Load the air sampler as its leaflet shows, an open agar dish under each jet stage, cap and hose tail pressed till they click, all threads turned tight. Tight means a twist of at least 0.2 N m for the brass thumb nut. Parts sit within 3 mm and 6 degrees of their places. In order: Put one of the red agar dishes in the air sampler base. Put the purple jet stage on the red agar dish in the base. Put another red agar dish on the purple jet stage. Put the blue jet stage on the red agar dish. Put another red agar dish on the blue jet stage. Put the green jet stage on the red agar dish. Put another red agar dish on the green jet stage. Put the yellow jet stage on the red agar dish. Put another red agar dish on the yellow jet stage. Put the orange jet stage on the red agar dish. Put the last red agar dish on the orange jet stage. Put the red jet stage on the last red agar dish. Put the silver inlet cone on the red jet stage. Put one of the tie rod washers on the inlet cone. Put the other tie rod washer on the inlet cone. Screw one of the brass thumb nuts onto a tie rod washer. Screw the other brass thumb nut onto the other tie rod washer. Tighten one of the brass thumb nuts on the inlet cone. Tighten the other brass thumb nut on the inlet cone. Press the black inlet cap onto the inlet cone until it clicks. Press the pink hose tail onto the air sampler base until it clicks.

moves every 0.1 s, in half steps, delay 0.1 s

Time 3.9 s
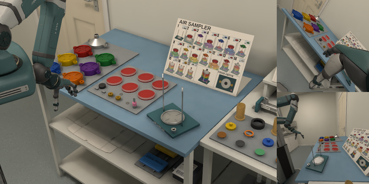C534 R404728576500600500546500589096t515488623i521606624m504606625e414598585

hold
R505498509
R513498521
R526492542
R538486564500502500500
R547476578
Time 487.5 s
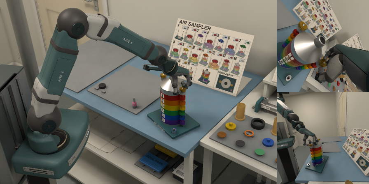C534 R528721572516597483570501572018t517524606i517570608m506544574e438619522

Rt501511497i502490496m500500498
Rt500503500i500499500m500500501
R500500500t500506496i501490496m500500499
Rt501516492i503481490m500500497
Rt503522487i505476485
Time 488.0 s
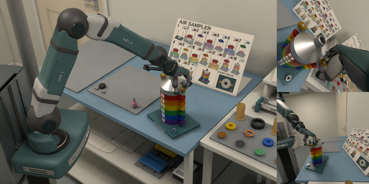C534 R528721572516597483570501572010t517529606i518565607m506544573e438619522

Ri503478486m500500497
R499498498500502500500t503524487i501477487m500500497
R501498498506510505500m500500497
R501498498511520509500m500500497
R503500497514524512500t504524486m500500497
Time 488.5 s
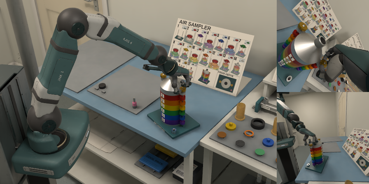C534 R528721572514598485573500569008t517531606i519563607m506544568e438619523

R503500495514526512500
R503500495516526512500m500500497
R503500495516526510500
R505498494516526510500
R504498493516526510500t506524485m500501499
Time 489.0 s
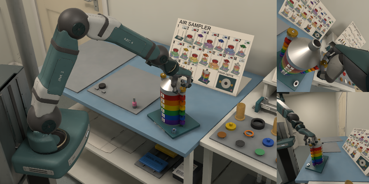C534 R527721573502600496586500552007t515531606i519563607m506544564e439620522

R504498493517528507500
R504500493519528507500
R504498493519528507500
R503498491517526507500
R503500491518526505500
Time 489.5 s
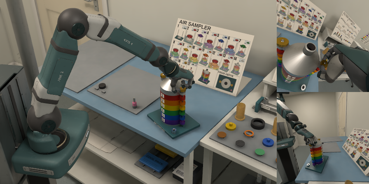C534 R527721573496599510595500532008t515531606i519563607m506545563e438619522

R503498491518526505500t506519490i503481490
R503498491t502507497i501493497
R503500491505508503500t500499500i500500499
Rt500497499i500502499
Rt499495499i499503499
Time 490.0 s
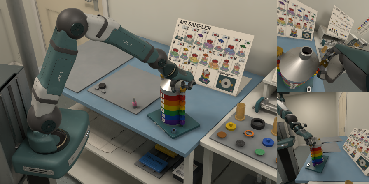C534 R527721573496598520598501519010t515530607i519565608m506545563e438619521

Rt500493501i499505500m500499505
R500498500t501494501i498505500m500498507
Rt502498500i499503500m500498508
Rm500500506
R498500501m500501504
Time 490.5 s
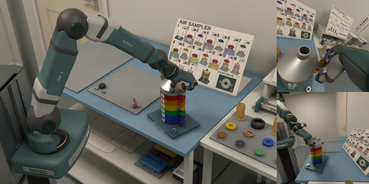C534 R528721572495598521598501518019t516523607i517571607m506543571e438619521

Rt501501500i500499500
R500500500
Rm500500501
R501500498
hold
R500500500497494497500
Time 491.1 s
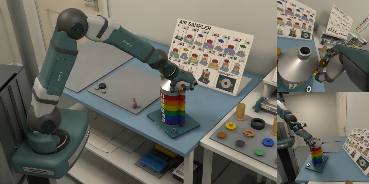C534 R527721573495598520598501518018t517524607i517570607m506544574e438619521

R502500499488484495500
R502500499484476495500
R502500499481474493500
R500498500481472493500
R500498500481472493500
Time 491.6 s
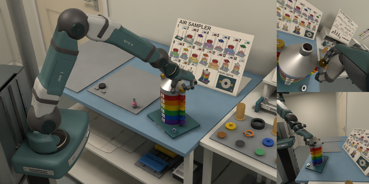C534 R528721572498600508594499535018t517524607i517570607m506544574e438619522

R501500502481472491500
R499500502483472491500
R498500501482472489500
R500500500484472488500
R500500500484472488500
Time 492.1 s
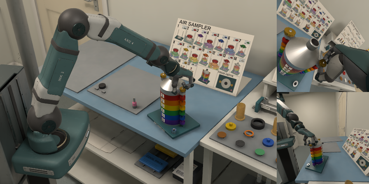C534 R528721571507599492581500558018t517524607i517570607m506544574e438619522

R499500502483472486500
R498498501488478489500
R500498500494490494500
hold
hold
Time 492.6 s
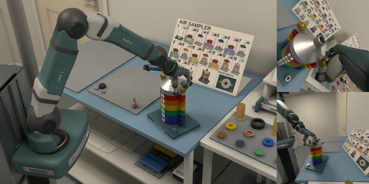C534 R529721571517597484570500572018t517524607i517570607m506544574e438619522

Rt501511500i501490501
Rt501506498i501494498m500500499
Rt500503500i500497500m499500500
Rt500504497i501493496m500500499
Rt501515493i503483491m500500497
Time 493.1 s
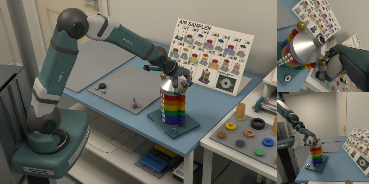C534 R529721571517597484570500571011t517528606i518565608m506544574e438619522

Rt503525486i505475484
R498500501500500500500t503525486m500500497
R498498501t504526486i506475484m500500497
R498498501503506503500m500500497
R500498500509514508500t504526485m500500497
R499498498512520511500m500500497
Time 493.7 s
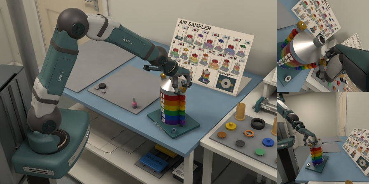C534 R529721571515598485572500569008t517530606i518563607m506544568e438619522

R499500498514524512500
R499500498514524510500t505526484i506474483m500500497
R499500498514524510500
R501500498516526510500
R501500496516526510500t508526483m500501498
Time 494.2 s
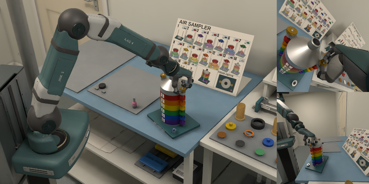C534 R528721572503600495585500553008t513530606i518563607m506544564e439620522

R501500496515526508500
R501500496516524505500
R501500496514520504500
hold
hold
